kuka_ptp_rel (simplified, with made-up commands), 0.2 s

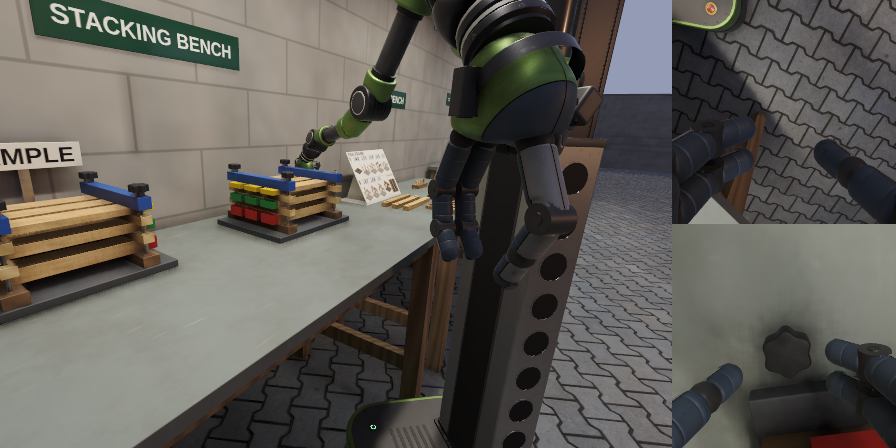R joints 67 24 50 19 -37 152, 322 -744 58, 0 0 -100, -64 77 0, 53, tips 0 -35 146, 12 34 146, -12 35 147. L joints 40 -11 128 -32 -91 -133, 296 475 259, 0 0 -100, -9 100 0, 37, tips 0 28 145, 12 -26 146, -12 -27 147. Torso joints 816. Base. Camera 460 709 354, -18 -94 -28, -98 18 4

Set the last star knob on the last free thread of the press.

R: PTP_REL {A1 0.00, A2 0.05, A3 -0.11, A4 0.03, A5 0.04, A6 -0.04}
L: GRIP(37.5)
